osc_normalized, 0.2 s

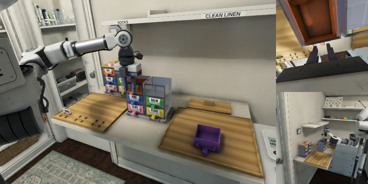R 661 -55 163, 0 1 -100, 0 -100 -1, 30. Base. Camera 89 -408 456, 80 43 -42, 45 -89 -8

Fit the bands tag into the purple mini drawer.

[-0.082, 0.147, 0.023, 0.000, 0.000, 0.000, -0.20, 0.000, 0.000, 0.000]
